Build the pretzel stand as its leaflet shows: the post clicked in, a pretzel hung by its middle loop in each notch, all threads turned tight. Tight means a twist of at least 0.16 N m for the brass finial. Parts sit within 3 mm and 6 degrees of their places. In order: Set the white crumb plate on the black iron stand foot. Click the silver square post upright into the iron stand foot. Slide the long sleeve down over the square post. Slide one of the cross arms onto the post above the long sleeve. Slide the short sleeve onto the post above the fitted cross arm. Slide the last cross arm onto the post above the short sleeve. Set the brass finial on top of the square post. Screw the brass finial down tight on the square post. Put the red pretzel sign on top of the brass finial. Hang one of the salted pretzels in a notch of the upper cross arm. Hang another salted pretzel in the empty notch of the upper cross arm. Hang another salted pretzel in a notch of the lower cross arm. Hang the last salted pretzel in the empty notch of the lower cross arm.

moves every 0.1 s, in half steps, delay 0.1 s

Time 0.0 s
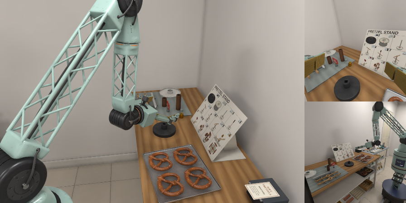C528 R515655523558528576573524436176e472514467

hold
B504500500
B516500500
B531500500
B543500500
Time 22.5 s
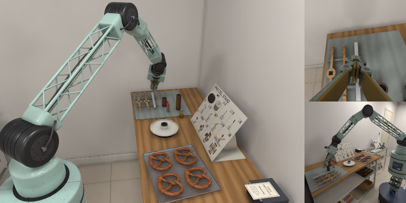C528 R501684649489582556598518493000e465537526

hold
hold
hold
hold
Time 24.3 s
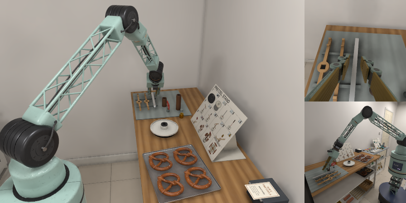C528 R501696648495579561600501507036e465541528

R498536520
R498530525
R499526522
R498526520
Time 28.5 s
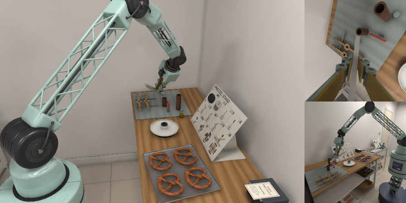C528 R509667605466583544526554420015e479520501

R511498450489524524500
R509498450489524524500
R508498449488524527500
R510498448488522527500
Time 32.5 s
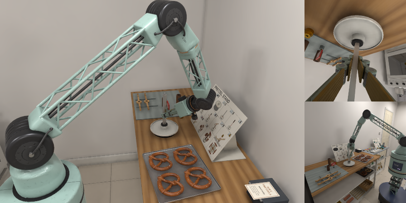C528 R519684551445561557427500431015e512532473

hold
R499510503
R500506500
R502500499
R502496499
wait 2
R502496499498500501519
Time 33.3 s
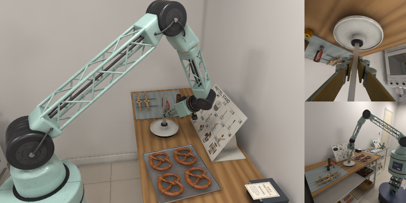C528 R519685551445561557427500431015e512532473

hold
hold
hold
hold
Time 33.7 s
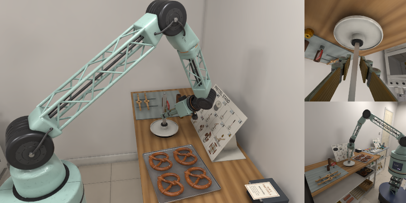C528 R520684551445561557427499431035e512531472

hold
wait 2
R509490490
R519478479
R529466470
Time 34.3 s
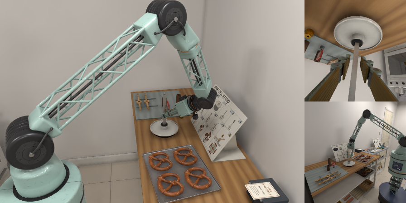C528 R522682549445561557427499431034e512530470

R530462469501498497526
R526458476502490490500
R520454487505482482500
R514456503505476476500
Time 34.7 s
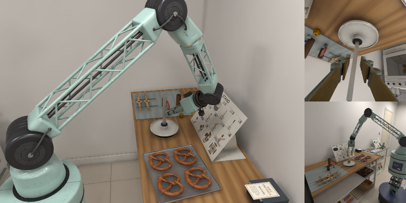C528 R527673544446564555432506427045e510524465

R512460512506474473500
R512468523506474473500
R514476529506476473500
R512484534506476473500
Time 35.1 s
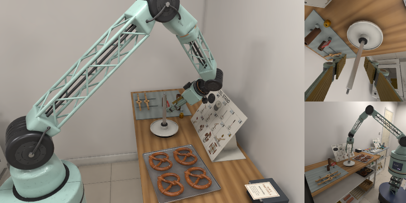C528 R530665547450572548450522416060e503518468

R512490538508476473500
R511496536508476473500
R510500537508478473500
R510502537509478475500
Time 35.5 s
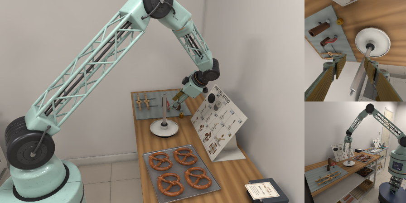C528 R533664556456579544472534410060e498516473

R509504535508478473500
R509506535508478473500
R506504534508478473500
R509508535508478473500
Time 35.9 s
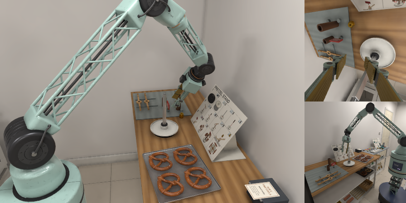C528 R535665563464584541496543410060e494515478

R508508534508478473500
R506508534507478471500
R506508534507478471500
R505508533508476473500
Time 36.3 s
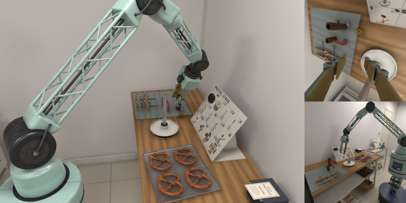C528 R536667571474588540521546414060e490514482

R507508532508476473500
R507508532510478472500
R506508534510478472500
R508510534508478473500
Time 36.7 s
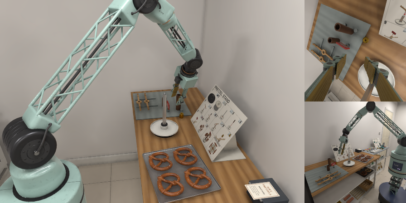C528 R538669578484589542546544423060e486514486

R506510534508478473500
R506510534508478473500
R506512534507478471500
R506512534509478470500
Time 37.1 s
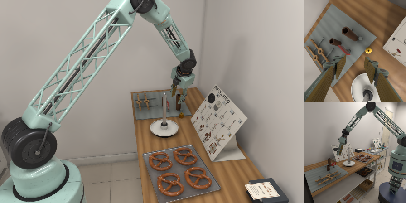C528 R540672586494589544567537435060e483514490

R505510537510476472500
R507510536508476473500
R507512536509478475500
R506512539510478474500
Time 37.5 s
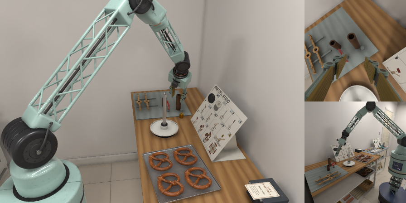C528 R541674594503587549584525451060e481515494

R508514540510478472500
R508514540508478473500
R509510542509478475500
R510508544509478475500
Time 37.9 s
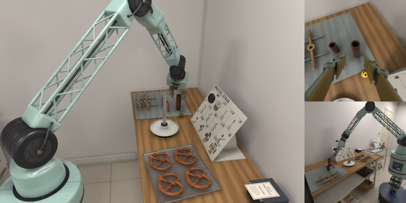C528 R543677602510583555594510468060e480519498

R509506542508480477500
R507504525506488484500
R504500509
hold
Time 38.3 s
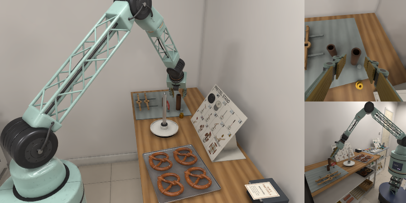C528 R544678608514580559598499478061e480521501

hold
hold
hold
R502518514
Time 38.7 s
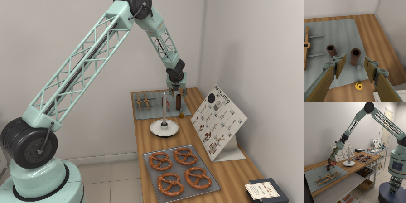C528 R544678608514579559598499478060e480521501

R506536528
R508546534
R507538527
R506530524
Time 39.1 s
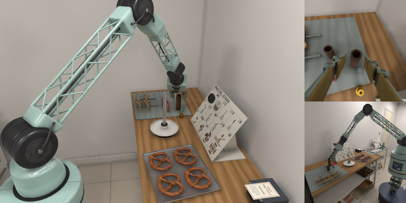C528 R545686614514580559598500478060e483529507

R504530524
R505526522
R503524518
R505514511
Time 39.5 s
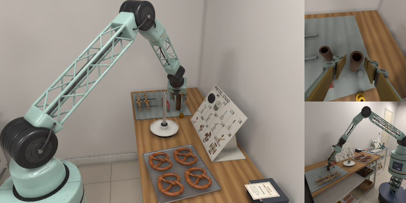C528 R546692618514580559598500478061e484535511

hold
hold
R500500500500500500460
R501500502501500502460
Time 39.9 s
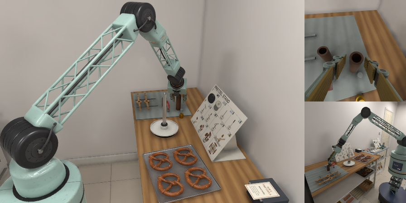C528 R546693619514579559598500478060e484536511

R500500500500500500460
R500500500500500500460
R498498501500500500464
hold
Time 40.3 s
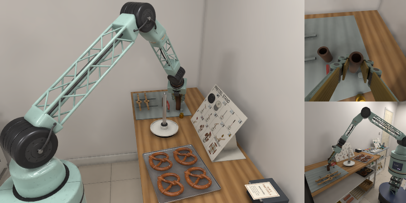C528 R546693619514579559597500478034e484536511

hold
R500500500
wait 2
R500482500
R500464500
R498446494
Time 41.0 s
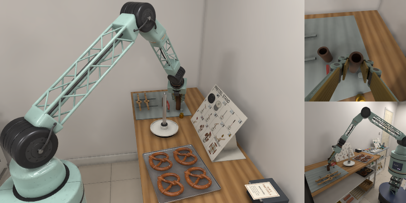C528 R547690619514579560597500478034e483533510

R496436491500498500500
R490422476500494500500
R484410463498492501500
R477408451499492503500
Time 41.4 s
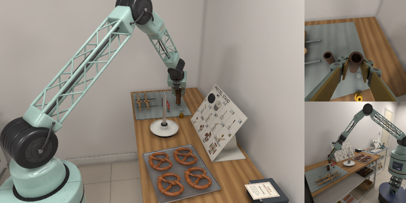C528 R545675615513579560598499480034e479521502

R474410446499492503500
R473412442499490503500
R472412440497488503500
R471414438497488503500
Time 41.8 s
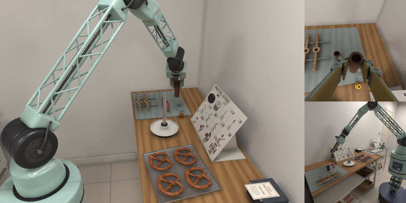C528 R540655604510578561599499485034e472505488

R470416437497488503500
R468418431497490503500
R467422429497488503500
R467426429497488503500
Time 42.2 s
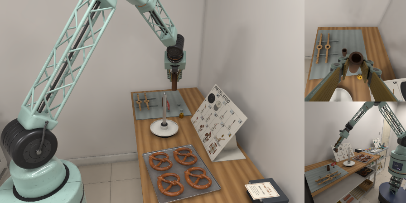C528 R533636589506579562600499492034e464490474

R468428425497488503500
R463434418497488503500
R461444414497490503500
R459464411497490503500
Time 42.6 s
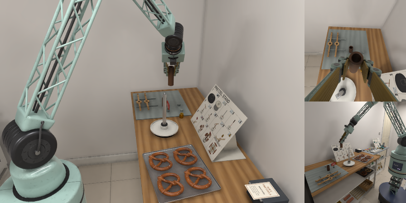C528 R526621572501579562600499499034e454479458

R460486413497490503500
R467516429497492503500
R477536447496492502500
R488532472
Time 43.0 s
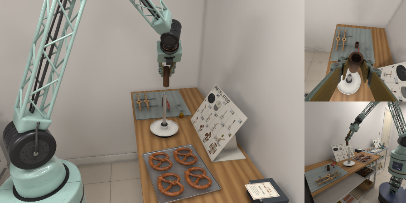C528 R518620556498578562600499504034e450475450

hold
hold
R501502502
hold
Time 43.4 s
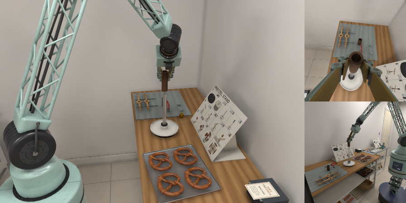C528 R517623553496579561600500506034e451475450

hold
R499510498
R499522498
R500528500
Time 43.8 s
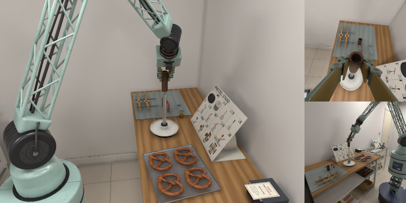C528 R517624553496579561600500506034e452476451

R501526497
R501518497
R500512500
R498510501
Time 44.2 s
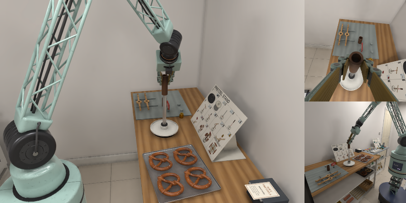C528 R517629553496579561600500506034e455477452

R500512500
R500526500
R500540500
R500552500
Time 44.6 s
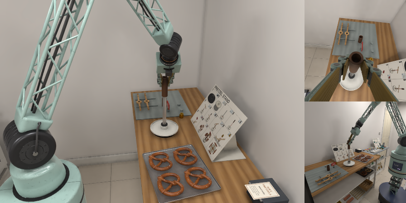C528 R517634553496579561600500506034e458479455

R499554498
R500558500
R500560500
R500564500
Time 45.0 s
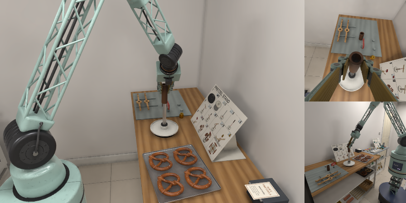C528 R517646553496579561600500506034e465485460

R499568498
R499574498
R499578498
R500582500
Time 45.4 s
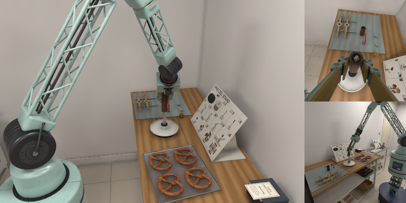C528 R517662553496579561600500506034e474494467

R500582500
R500566500
R499544498
R499530498500502500500
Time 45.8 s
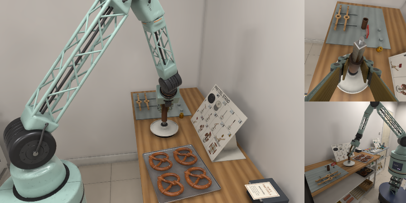C528 R517677553496579561600500507034e483503474

R500524500
R500512500
hold
hold
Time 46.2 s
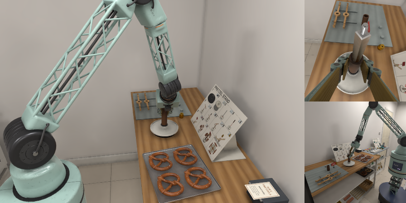C528 R517681553497579561600500506034e484505475

R498502501500500500520
hold
hold
R500502500
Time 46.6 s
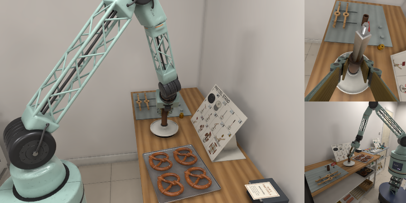C528 R517681553497579561600500506047e484505475

hold
hold
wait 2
R500486489
R501470478
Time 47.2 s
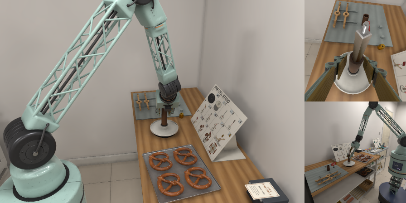C528 R517681553497579561600500506054e484504474

R504456468
R504450463500498500478
R495438454
R486428447
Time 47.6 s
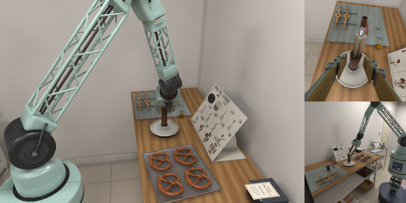C528 R517671546497579562600499506048e479495464

R461430460
R434442483499498503500
R419470520
R418498553498496501500
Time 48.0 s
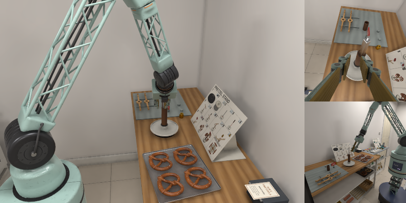C528 R507657539497579562600499506032e466484458

R428524577
R441532584499496503500
R456538591
R467542595501496502500
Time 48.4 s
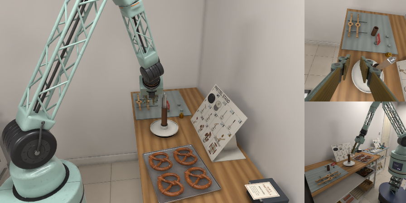C528 R493662555495580560600500508032e461488473

R474544596
R483544597
R490544598
R494544598504498498500
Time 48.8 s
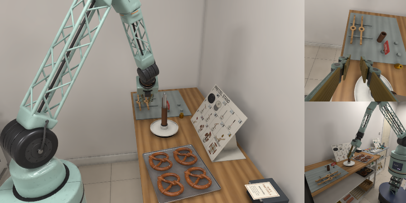C528 R488672576494580560600501510032e461499489

R499544598
R503544599
R508544599502500499500
R510542598
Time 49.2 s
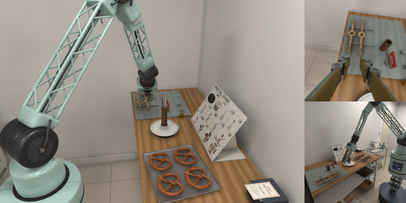C528 R488682597493580559599501511032e462511504

R512540599504500498500
R512536593
R508530584504500498500
R503522568
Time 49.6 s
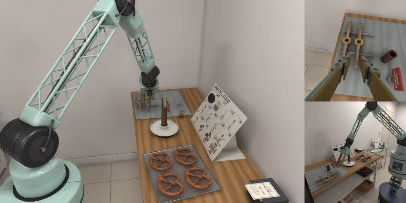C528 R490691617492581559599501512032e463523516

R500512541
hold
R503496503
hold
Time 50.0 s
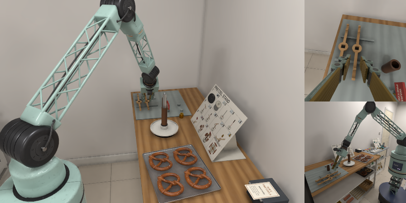C528 R490693624492580559599501512032e463526519

R502504504
R500520515
R498540531
R498548536
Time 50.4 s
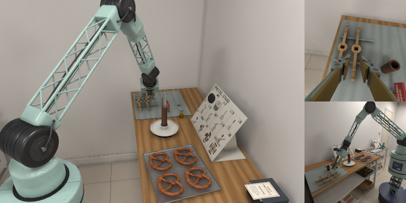C528 R490696627492580560599501512032e463531522

R498540531
R498534525
R498528525
R497518514501500497500
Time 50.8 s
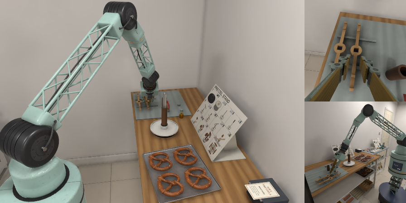C528 R489705633492580560599501512032e464539528

hold
hold
R502498499502500499468
hold
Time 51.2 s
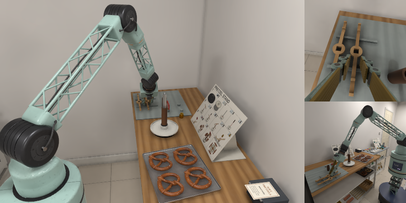C528 R489706634493580560599500513032e463539528

hold
hold
hold
hold
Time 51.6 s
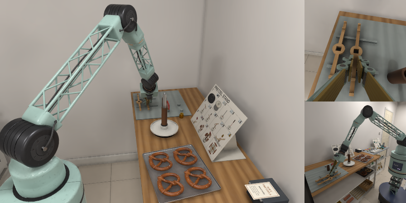C528 R489706634493579560599500513011e463539528

hold
hold
R500484500
R500464500
R501446497
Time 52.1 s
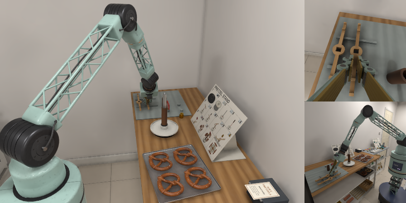C528 R489702634493579561599499512011e463536527

R501440493498498501500
R507430480498492501500
R515420463499488503500
R521416447499486503500
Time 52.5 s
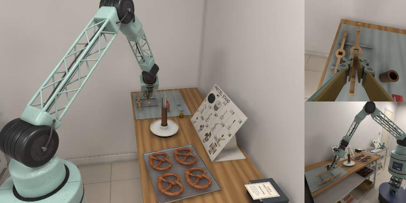C528 R491687630491579560599499516011e462525519

R522416440499484503500
R524420435499484503500
R527424432499482503500
R528428429499482503500
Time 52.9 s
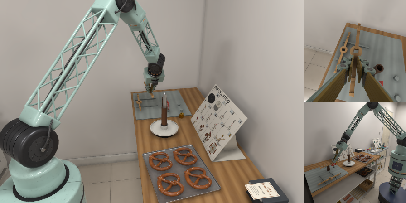C528 R496669616485579559596498527011e464512504

R529430426497482503500
R531432426496480502500
R530434424496480502500
R531434421499480503500
